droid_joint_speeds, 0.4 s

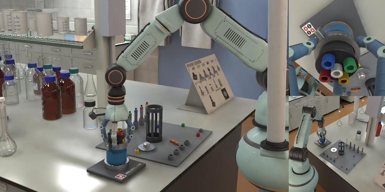R joints -33 42 91 -4 43 96, 463 300 915, 1 0 -100, 49 -87 0, 73, tips 0 -45 146, 41 21 147, -37 24 147. Torso joints 313. Base. Camera -303 1311 1446, 52 -81 -27, -84 -54 1

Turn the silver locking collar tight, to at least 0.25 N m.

[-0.01, 0.00, 0.00, -0.02, 0.00, 0.34, 0.59, 0.000, 0.000, 0.000, -0.007, 0.010, -0.002, -0.010, -0.012, 0.000, 0.000, 0.000, 0.000, 0.000]
